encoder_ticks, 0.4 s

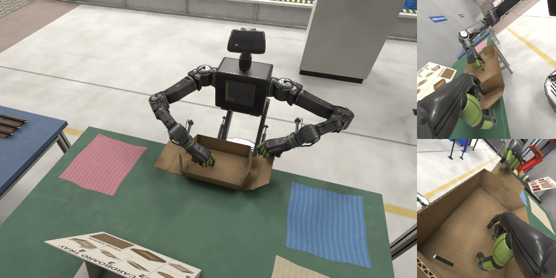R joints 85 32 -76 81 110 -72 -45, 512 -64 12, 1 1 -100, -1 100 1, 42, tips 15 8 118, 15 88 120, 6 44 74, -10 40 66, -22 39 59. L joints 83 68 -68 105 123 -68 -41, 431 216 78, 5 -20 -98, -23 95 -20, 24, tips 19 -19 106, 17 -74 107, 6 -43 74, -10 -40 66, -21 -39 59. Torso joints 237. Base. Camera 1233 220 1014, -64 -23 -73, -32 95 -2
3014,2415,1181,2968,3296,1226,1540,42,15,8,118,15,88,120,6,44,74,-10,40,66,-22,39,59,2994,2826,1278,3245,3444,1274,1577,24,19,-19,106,17,-74,107,6,-43,74,-10,-40,66,-21,-39,59,237,0,0,2048

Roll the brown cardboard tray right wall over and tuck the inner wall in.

3007,2412,1171,2966,3286,1228,1540,42,16,8,118,15,86,121,6,44,75,-10,40,65,-21,39,59,3035,2764,1282,3228,3432,1216,1614,24,19,-20,106,17,-74,107,6,-43,75,-10,-40,67,-21,-39,60,237,0,0,2048
